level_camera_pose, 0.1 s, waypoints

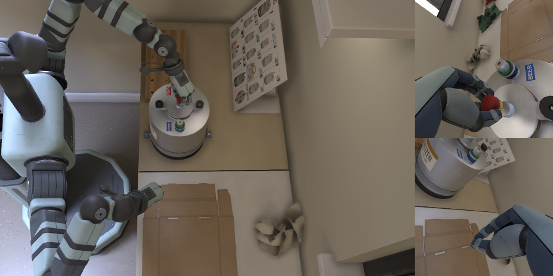R -60 1216 329, 0 100 0, 74 0 68, 0, tips 13 37 104, 14 46 105, 5 37 57, -8 35 50. L 20 1209 663, -1 100 1, -66 -2 75, 19, tips 13 -23 104, 20 -54 105, 5 -54 105, -8 -36 47. Base. Camera 2264, 8 91 40, 100 -9 0
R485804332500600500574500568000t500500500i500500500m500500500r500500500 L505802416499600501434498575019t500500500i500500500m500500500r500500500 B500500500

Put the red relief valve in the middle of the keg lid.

R485804332500600500574499568000t500502499i500497499 L505803416499600501434499575004t502485496i499506498m500507498
